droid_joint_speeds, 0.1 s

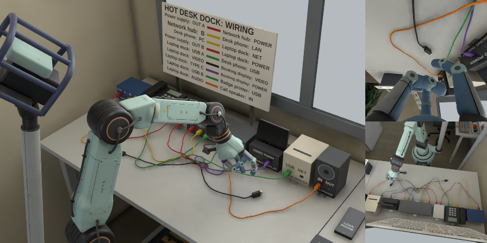R joints 15 3 99 -22 50 11, 482 -209 108, 17 -41 -90, 95 -17 26, 38, tips 0 29 102, 18 11 147, -27 16 147. Torso joints 41. Base. Camera -504 -883 1179, 59 56 -58, 65 -76 -7

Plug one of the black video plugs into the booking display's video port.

[0.22, 0.07, -0.06, 0.54, 0.02, -1.22, 0.73, 0.000, 0.000, 0.000, 0.000, 0.000, 0.000, 0.000, 0.000, 0.000, 0.000, 0.000, 0.000, 0.00]
